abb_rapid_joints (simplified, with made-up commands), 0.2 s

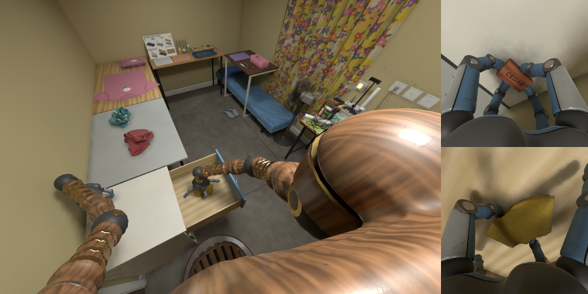R joints 32 40 -108 59 48 -55 -129, 582 -131 603, 0 0 -100, -100 4 0, 82, tips 0 -50 178, 146 0 157, 0 51 179, -145 0 158. L joints -1 38 45 55 -25 -85 -28, 730 479 798, 0 0 -100, -99 -11 0, 38, tips 0 31 178, 43 0 178, 0 -27 177, -44 0 178. Torso joints 515. Base. Camera 105 -35 1753, 54 -29 -79, -48 -88 0
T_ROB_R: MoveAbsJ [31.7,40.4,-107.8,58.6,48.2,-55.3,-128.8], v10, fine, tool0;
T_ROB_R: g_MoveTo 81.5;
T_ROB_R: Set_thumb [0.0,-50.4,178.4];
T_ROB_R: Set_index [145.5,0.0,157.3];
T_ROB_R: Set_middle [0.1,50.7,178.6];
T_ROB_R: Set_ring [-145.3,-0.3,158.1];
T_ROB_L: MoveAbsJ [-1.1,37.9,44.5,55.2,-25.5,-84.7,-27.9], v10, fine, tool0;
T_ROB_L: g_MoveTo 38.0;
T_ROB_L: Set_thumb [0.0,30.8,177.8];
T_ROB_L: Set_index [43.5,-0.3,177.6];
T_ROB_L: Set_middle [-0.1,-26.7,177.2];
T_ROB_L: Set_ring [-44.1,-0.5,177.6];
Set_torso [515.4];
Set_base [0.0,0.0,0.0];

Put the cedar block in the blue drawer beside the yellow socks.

T_ROB_R: MoveAbsJ [33.2,41.9,-109.5,61.8,48.4,-56.5,-127.2], v80, fine, tool0;
T_ROB_R: g_MoveTo 80.4;
T_ROB_R: Set_thumb [0.0,-50.6,178.2];
T_ROB_R: Set_index [146.2,0.0,157.0];
T_ROB_R: Set_middle [0.0,50.7,178.7];
T_ROB_R: Set_ring [-146.0,-0.3,157.4];
T_ROB_L: MoveAbsJ [-1.6,37.8,44.6,57.1,-25.3,-86.2,-28.2], v60, fine, tool0;
T_ROB_L: g_MoveTo 23.6;
T_ROB_L: Set_thumb [0.0,3.2,162.1];
T_ROB_L: Set_index [3.4,0.1,157.0];
T_ROB_L: Set_middle [-0.1,10.8,152.8];
T_ROB_L: Set_ring [-4.1,0.0,157.9];
Set_base [-0.1,-0.2,0.0];
